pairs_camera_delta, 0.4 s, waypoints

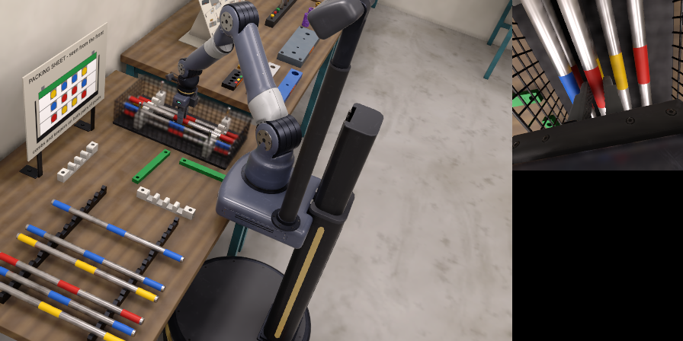R -276 -193 2111, -22 74 64, 34 -55 76, 19. Base. Camera 2137, 21 -74 -64

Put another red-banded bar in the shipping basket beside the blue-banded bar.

position x=-1 y=+3 z=+3 rotation rx=+0.1 ry=+0.0 rz=+0.0 grip=-19 | base forward=+0 left=+0 turn_left=+0.0
